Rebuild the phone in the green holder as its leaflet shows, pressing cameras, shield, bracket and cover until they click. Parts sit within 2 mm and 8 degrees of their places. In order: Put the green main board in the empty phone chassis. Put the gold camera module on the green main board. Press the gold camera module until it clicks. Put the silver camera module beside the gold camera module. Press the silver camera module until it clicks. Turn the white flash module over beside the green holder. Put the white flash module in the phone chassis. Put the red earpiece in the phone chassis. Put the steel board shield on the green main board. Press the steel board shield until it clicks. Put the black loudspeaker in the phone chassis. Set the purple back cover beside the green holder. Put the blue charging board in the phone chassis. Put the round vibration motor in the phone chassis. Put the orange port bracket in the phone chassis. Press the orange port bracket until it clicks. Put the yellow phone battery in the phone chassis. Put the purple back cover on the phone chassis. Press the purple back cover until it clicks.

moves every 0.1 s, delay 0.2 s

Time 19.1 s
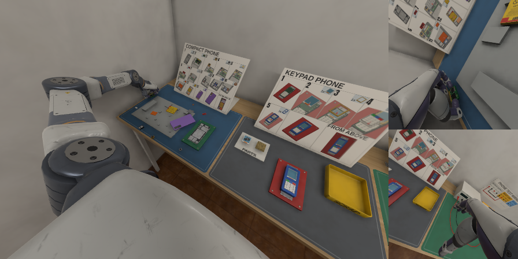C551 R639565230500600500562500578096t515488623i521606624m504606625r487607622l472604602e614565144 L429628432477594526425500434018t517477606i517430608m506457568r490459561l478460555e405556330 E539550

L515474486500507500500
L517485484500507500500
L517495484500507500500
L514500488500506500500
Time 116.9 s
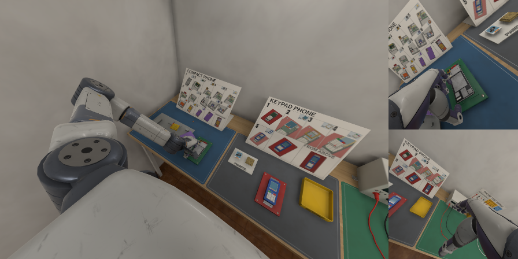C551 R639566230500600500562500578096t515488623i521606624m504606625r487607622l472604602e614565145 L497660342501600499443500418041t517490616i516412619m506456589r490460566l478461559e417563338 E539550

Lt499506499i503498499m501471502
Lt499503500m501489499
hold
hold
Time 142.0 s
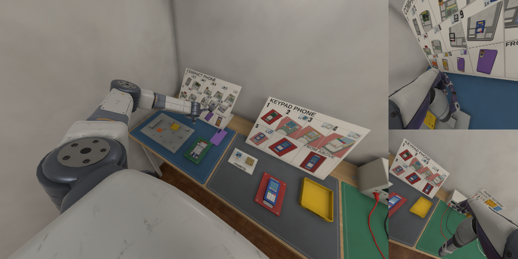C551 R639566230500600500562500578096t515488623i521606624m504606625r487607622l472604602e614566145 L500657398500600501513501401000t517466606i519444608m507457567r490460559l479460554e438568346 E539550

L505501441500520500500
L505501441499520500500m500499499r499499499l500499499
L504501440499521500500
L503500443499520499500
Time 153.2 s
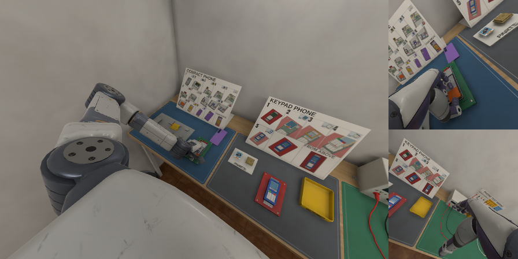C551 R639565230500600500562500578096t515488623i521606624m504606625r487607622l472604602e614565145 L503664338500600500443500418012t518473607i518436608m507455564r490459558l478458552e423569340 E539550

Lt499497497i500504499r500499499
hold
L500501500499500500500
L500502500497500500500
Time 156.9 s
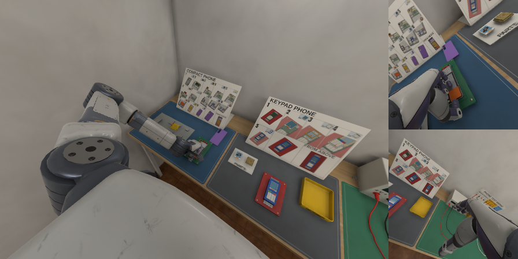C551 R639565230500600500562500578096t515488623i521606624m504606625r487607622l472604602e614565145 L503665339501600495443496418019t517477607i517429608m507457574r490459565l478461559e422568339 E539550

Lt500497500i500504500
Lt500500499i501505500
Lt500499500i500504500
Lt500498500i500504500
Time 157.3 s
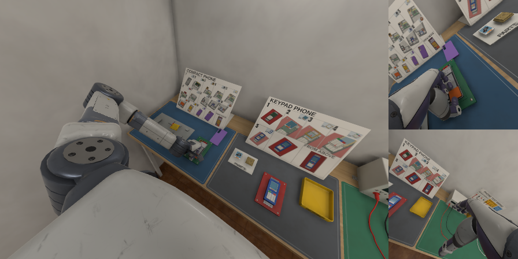C551 R639565230500600500562500578096t515488623i521606624m504606625r487607622l472604602e614565145 L503665339501600495443496418012t517472606i517434607m507457574r490460566l479461559e422568339 E539550

Lt500496500
hold
Lt500500499i500501500
L500502500t501497499i501505498m500500499r500500498l500500499
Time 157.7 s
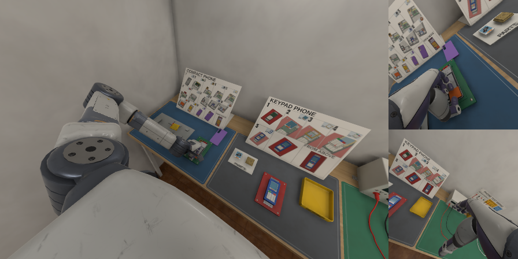C551 R639565230500600500562500578096t515488623i521606624m504606625r487607622l472604602e614565145 L503665339501600495443496418008t517470606i518438608m507457574r490460566l479461559e422568339 E539550

L500505500t501500500i500501499m499500501r499500500l500501500
L500507500t501496499i501504498m500500499r500500499l500500499
L500508499t500500501i500497502m500500501r500500501l500500501
L499509499t499499501i499497503
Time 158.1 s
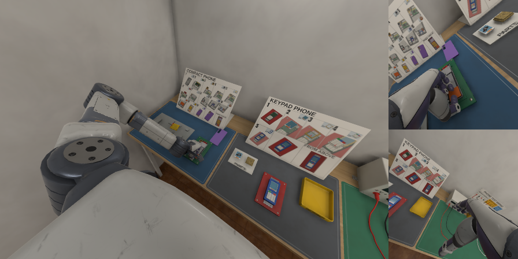C551 R639565230500600500562500578096t515488623i521606624m504606625r487607622l472604602e614565145 L503666339501600495443497418003t518467606i519442606m507457573r490460565l479461559e422569339 E539550

L499509499i499496504
L499509499t500501502i499495504
L499510499t500501503i499495505
Lt500502503i498494505
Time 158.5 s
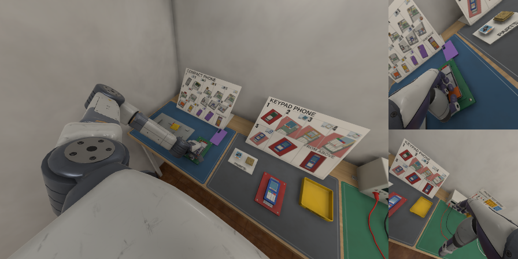C551 R639565230500600500562500578096t515488623i521606624m504606625r487607622l472604602e614566145 L503666339502600496443497418001t517466605i519442605m507457574r490460566l479461560e422570340 E539550

hold
Li498493506
Lt500503504
L499511500i498492506
Lt500504504i498492506
L500500501499500501500t499517503i496478505
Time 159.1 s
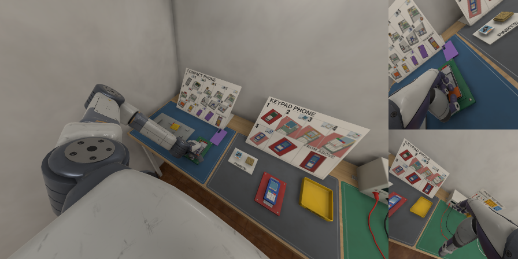C550 R639565230500600500562500578096t515488623i521606624m504606625r487607622l472604602e615566146 L503666339502600496443498418001t517465605i519442606m507457574r490460566l479461560e422570340 E539550

L500498500t498525504i495468503
L497492505500499501500t497522501i495468500
L492480509501499500500t498507499i499493498
L485477520502499499500t500498498i501507498
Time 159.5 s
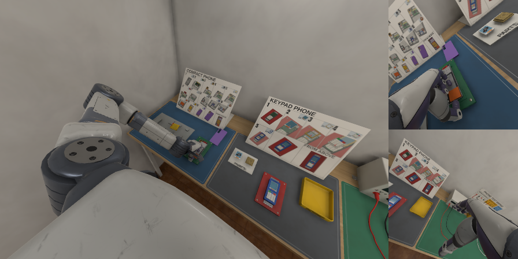C551 R639565230500600500562500578096t515488623i521606624m504606625r487607622l472604602e614565145 L503665339501600495444497418032t516484609i515417610m507457574r490460566l479461560e421569339 E539550

L476486535503498499500i502512499
L469495546504497498500i501507499
L467499551505497498500
L467501550505497498500
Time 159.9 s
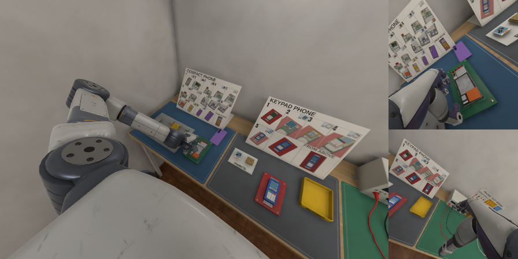C551 R639565230500600500562500578096t515488623i521606624m504606625r487607622l472604602e614565145 L495658351503600499446500416032t516485607i516420608m507457574r490460566l479461560e414563336 E539550

L467500549505497498500
L467500547505496498500
L470500545504497498500e495494497
L474500540504497498500e498495499
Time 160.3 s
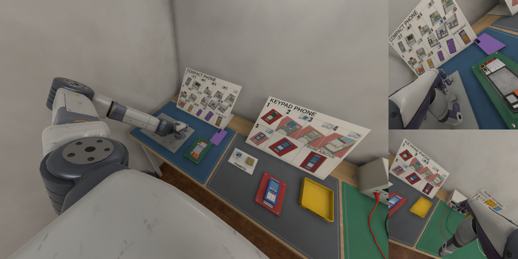C551 R639565230500600500562500578096t515488623i521606624m504606625r487607622l472604602e614565145 L481658372506600506450508414031t516485607i516421608m507457574r490460566l479461560e405559330 E539550

L477500536504497499500
L481505529503498499500
L487508522502499499500
L493511513501499500500
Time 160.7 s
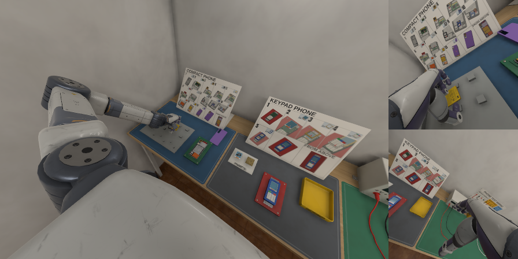C551 R639565230500600500562500578096t515488623i521606624m504606625r487607622l472604602e614565145 L470658388508599511454514412031t516485607i516421608m507457574r490460566l479461560e404557329 E539550

L498511506501499500500
L500508502
hold
hold
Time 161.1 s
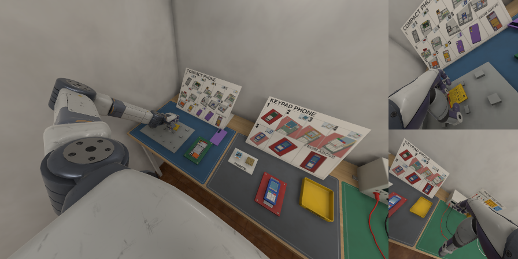C551 R639565230500600500562500578096t515488623i521606624m504606625r487607622l472604602e614565145 L468663393508599513455515412031t516485607i516421608m507457574r490460566l479461560e406559331 E539550

hold
L500503502
L501506503
L501508503
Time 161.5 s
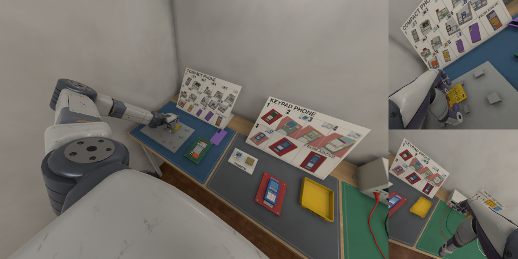C551 R639565230500600500562500578096t515488623i521606624m504606625r487607622l472604602e614565145 L468663393508599513455515412031t516485607i516421608m507457574r490460566l479461560e406560331 E539550

L500508502
L500507501
L501504500
hold
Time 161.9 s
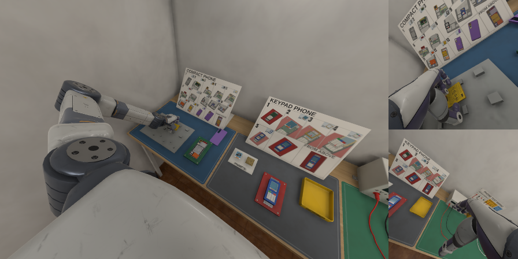C551 R639565230500600500562500578096t515488623i521606624m504606625r487607622l472604602e614565145 L468666394508599513455515412031t516485607i516421608m507457574r490460566l479461560e408562332 E539550

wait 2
Lt501495499i501505500
hold
Li501505500
Lt500499500i500502500
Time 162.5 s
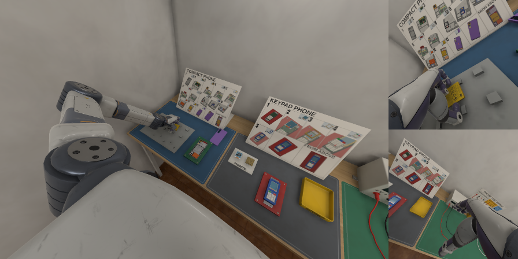C551 R639565230500600500562500578096t515488623i521606624m504606625r487607622l472604602e614565145 L468667394508599513455515412029t516484607i516422608m507457574r490460566l479461560e409563332 E539550

Lt500498499i500503499l500500499
Lt500495499i500506498m500500497r500500497l500500497
Lt500492498i501508497l501500497
Lm500500497r500500497
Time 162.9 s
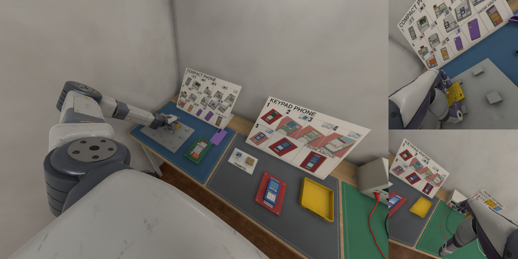C551 R639565230500600500562500578096t515488623i521606624m504606625r487607622l472604602e614565145 L468667395508599513455515412025t516481606i516425608m507457574r490460566l479461560e409563332 E539550

L500496500m500500497r500500497l501499497
L500489500t500492498m500500497
L503480497500504500500i501509497m500500497r500500497
L510472490499512501500m500500497r500500497l500500498
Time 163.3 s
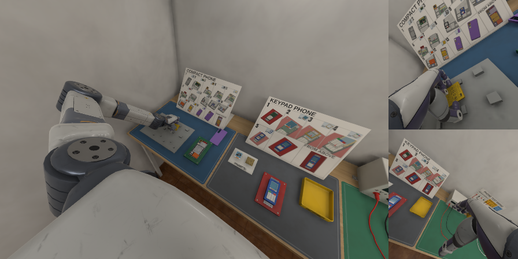C551 R639565230500600500562500578096t515488623i521606624m504606625r487607622l472604602e614565145 L468666394508599513455515412025t516481607i516425608m507457570r490460562l479461556e408562332 E539550

L515475482499519501500
L519486478498524501500m500500497r500499497l500500498
L521497475498526502500
L522500477498526502500
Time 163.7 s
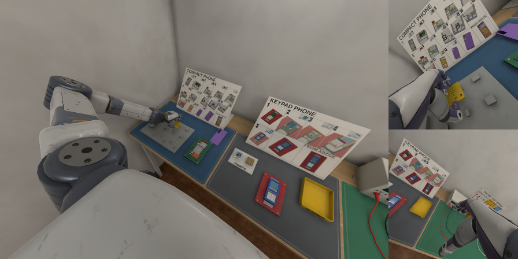C551 R639565230500600500562500578096t515488623i521606624m504606625r487607622l472604602e614565145 L471657391509599511442514420025t516481607i516425608m507457567r490460559l479460553e404557330 E539550

L520501478499524501500m500499498r499499499l500499499
L518499481499523501500
L517500479499522502500
L521499477499526502500m500499499r500498499l500499499
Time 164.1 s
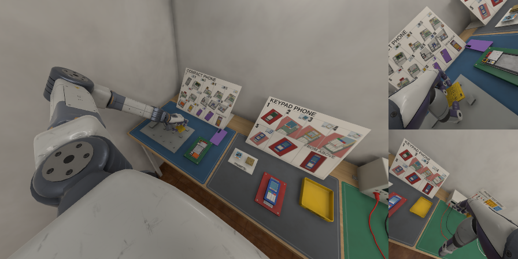C551 R639565230500600500562500578096t515488623i521606624m504606625r487607622l472604602e614565145 L480656380510599506416511446025t516481607i516425608m507456564r490459557l479460552e408552333 E539550

L527501467499534503500
Re500501500 L532501462499540504500e525501515
Re500502500 L534500462500540504500e526505514
Re500500501 L531500464500538504500e525509513
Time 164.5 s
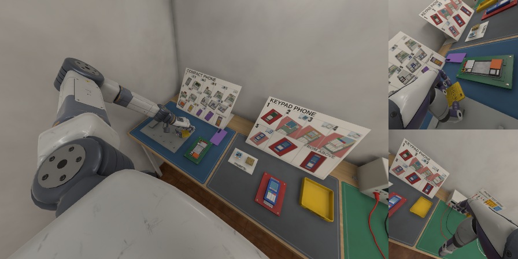C551 R639565230500600500562500578096t515488623i521606624m504606625r487607622l472604602e614565145 L490656369508600501402508484026t516481607i516425608m507455563r490457556l478458551e416548339 E539550

L528500468501534503500e523512510
L522505475501527502500e520513508
L516511482500519501500e518517506
L510514488500512500500e514516504
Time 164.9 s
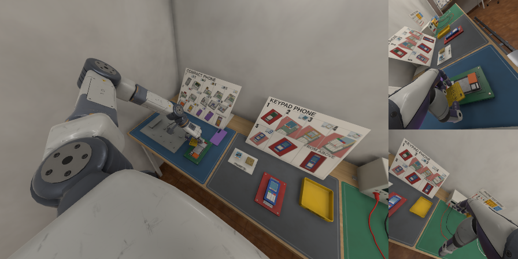C551 R639565230500600500562500578096t515488623i521606624m504606625r487607622l472604602e614566145 L502656354502600500408502539026t516481607i516425608m507455563r490457556l478458551e426552344 E539550

L504514494500506500500e507514501
L501510499
hold
hold
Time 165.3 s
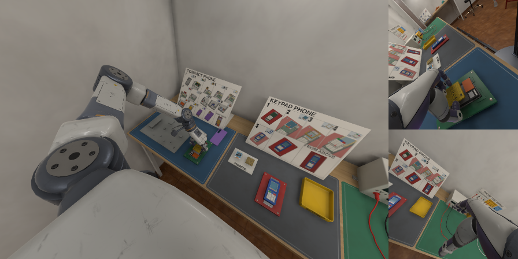C551 R639565230500600500562500578096t515488623i521606624m504606625r487607622l472604602e614566145 L507661348500600500418500557026t516481607i516425608m507455563r490457556l478458551e432558346 E539550

hold
L500500500
L500501500
L499503500
L499505501
